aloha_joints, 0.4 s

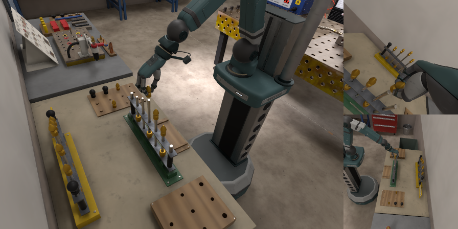R joints 2 6 120 14 -2, 565 -7 323, 5 -3 -100, 100 -1 5, 10, tips 15 34 124, 24 60 125, 6 57 125. Torso joints 628. Base. Camera 881 586 837, -43 -59 -69, -83 55 5
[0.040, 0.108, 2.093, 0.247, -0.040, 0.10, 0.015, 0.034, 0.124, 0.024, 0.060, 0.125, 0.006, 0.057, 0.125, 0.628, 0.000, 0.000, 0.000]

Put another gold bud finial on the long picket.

[0.038, 0.132, 2.103, 0.222, -0.069, 0.00, 0.014, 0.041, 0.122, 0.023, 0.057, 0.124, 0.006, 0.052, 0.123, 0.628, 0.000, 0.000, 0.000]
